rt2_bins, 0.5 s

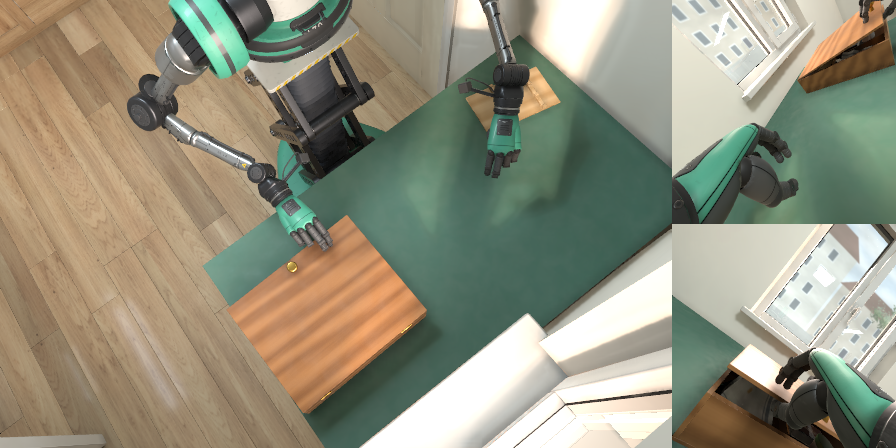R 434 -255 919, 64 2 -77, 77 3 64, 22, tips 15 28 124, 24 65 126, 6 65 126, -10 40 66, -21 39 59. L 526 196 905, 19 -17 -97, -69 68 -25, 30, tips 15 -24 125, 24 -69 125, 6 -69 125, -10 -40 66, -21 -39 60. Base. Camera 882 -348 2203, -34 11 -93, 58 81 -12

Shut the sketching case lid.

0 127 128 119 127 126 128 200 128 128 128 128 128 128 128 128 128 128 128 128 128 128 128 128 128 128 128 128 128 175 128 128 128 128 128 128 128 128 128 128 128 128 128 128 128 128 128 128
